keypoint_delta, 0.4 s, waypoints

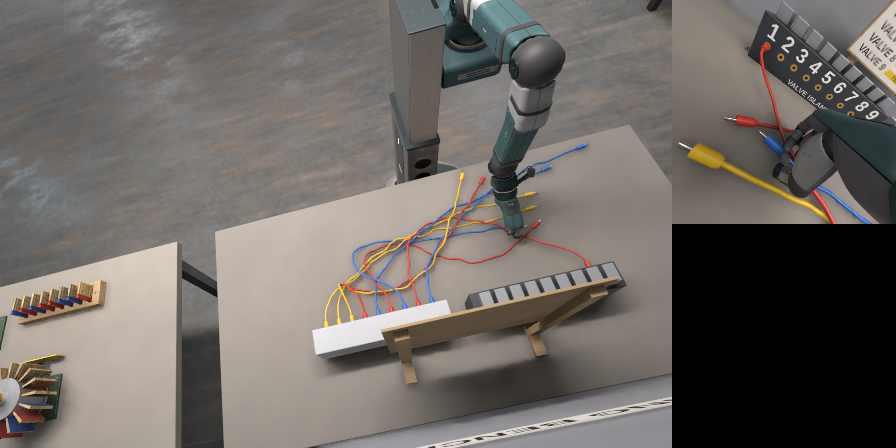R 346 1187 513, 9 100 0, 8 -1 -100, 0, tips 18 42 106, 19 58 107, 7 44 65. Base. Camera 2004, -17 89 43, 98 18 0

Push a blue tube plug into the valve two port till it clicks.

R500488497505498505504499505t503516489i503485491m500501498 B500500500
